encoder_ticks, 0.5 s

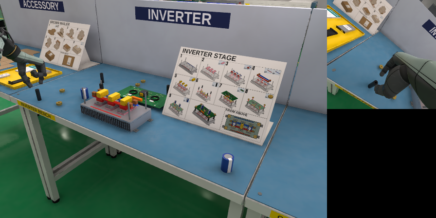R joints -58 29 64 -32 -75 62, 506 503 92, 0 -1 -100, 100 -1 0, 18, tips 19 30 148, 20 82 150, 8 52 89, -13 48 80. Torso joints 763. Base. Camera -74 -586 517, 74 48 -46, 54 -84 0
1387,2379,2777,1680,1198,2754,18,19,30,148,20,82,150,8,52,89,-13,48,80,763,0,0,2048

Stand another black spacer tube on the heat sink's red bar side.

1388,2380,2731,1674,1237,2780,13,19,34,148,20,76,150,8,53,89,-13,48,79,763,0,0,2048
